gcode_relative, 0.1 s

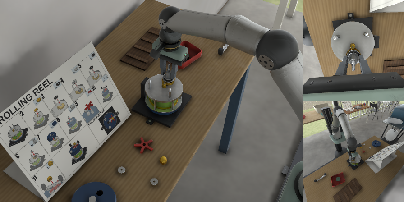R 630 -97 135, 0 0 -100, 100 0 0, 30. Camera 195 784 1056, 34 -59 -74, -87 -50 1

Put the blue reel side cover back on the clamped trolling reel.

G91 G1 X0.2 Y0.0 Z11.8
